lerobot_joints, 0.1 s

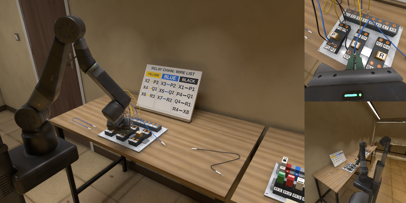R joints 54 40 103 55 47 -126, 367 -254 66, 53 30 -79, 50 -87 0, 5. Torso joints 473. Base. Camera -372 -1022 677, 73 56 -39, 59 -80 -5
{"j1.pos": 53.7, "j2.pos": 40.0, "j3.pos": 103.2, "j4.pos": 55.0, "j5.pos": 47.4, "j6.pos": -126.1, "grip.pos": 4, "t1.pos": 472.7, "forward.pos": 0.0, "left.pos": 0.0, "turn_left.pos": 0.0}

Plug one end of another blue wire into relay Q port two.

{"j1.pos": 53.5, "j2.pos": 40.4, "j3.pos": 103.2, "j4.pos": 55.0, "j5.pos": 47.0, "j6.pos": -126.2, "grip.pos": 0, "t1.pos": 472.4, "forward.pos": 0.0, "left.pos": 0.1, "turn_left.pos": 0.0}
